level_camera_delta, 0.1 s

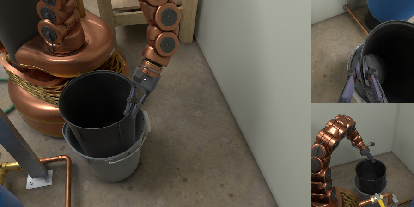R -73 601 467, -42 72 -56, -89 -21 40, 8. Camera 991, 0 77 64, 100 0 0

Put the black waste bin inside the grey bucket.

R500547500502500502492
